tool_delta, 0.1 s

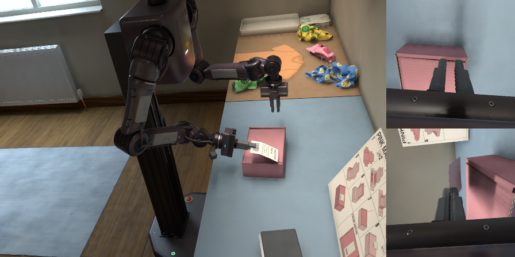R 95 883 1124, 96 21 -21, -21 98 4, 0. L 225 862 1341, 2 100 -1, 97 -2 -25, 13. Base. Camera 1022, -9 56 82, 99 16 0

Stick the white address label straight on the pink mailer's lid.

R441502497500503501500 L501500500 B500500500
